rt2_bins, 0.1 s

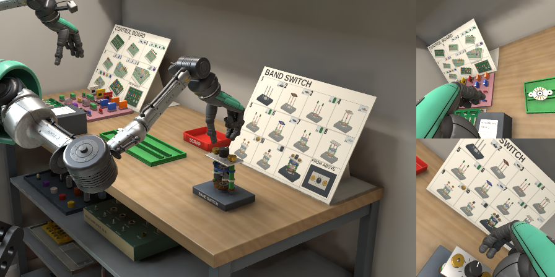R 334 -641 1013, 0 0 -100, 87 -49 0, 37, tips 15 21 124, 23 73 126, 6 73 125, -10 40 66, -21 39 59. L 506 -67 1127, 0 0 -100, -100 0 0, 96, tips 15 12 123, 21 -106 124, 4 -106 125, -13 -107 122, -28 -104 102. Base. Camera -989 -1151 1525, 87 36 -34, 39 -92 1

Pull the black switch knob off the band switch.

0 128 128 122 128 128 128 156 128 128 128 128 128 128 128 128 128 128 128 128 128 128 128 128 128 128 128 128 128 0 128 128 128 128 128 128 128 128 128 128 128 128 128 128 128 128 128 128
